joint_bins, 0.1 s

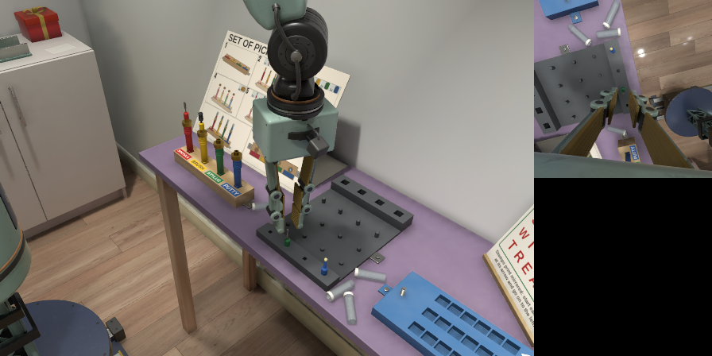R joints 48 42 110 2 28 63, 522 -531 87, 0 1 -100, -93 38 0, 26. Torso joints 146. Camera 74 -961 637, 54 59 -59, 74 -67 1

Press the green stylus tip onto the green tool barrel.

128 128 128 128 128 128 38 128
